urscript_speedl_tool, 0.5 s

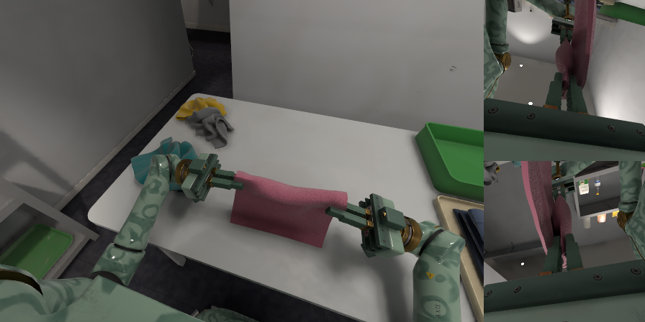R 188 363 177, -94 -17 30, -30 -1 -95, 8. L -6 365 243, 94 -16 -30, 30 -1 95, 9. Base. Head 18 50. Camera 514, 0 77 64, 100 0 0

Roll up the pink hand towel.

speedl(in_tool([0.007, -0.006, 0.000, -0.11, -0.01, -0.63]), a=5) # right
rq_move(242) # right
speedl(in_tool([0.007, 0.005, -0.002, 0.10, -0.01, 0.63]), a=5) # left
rq_move(241) # left
set_base([0.000, 0.000, 0.000])
set_head([0.00, 0.00])
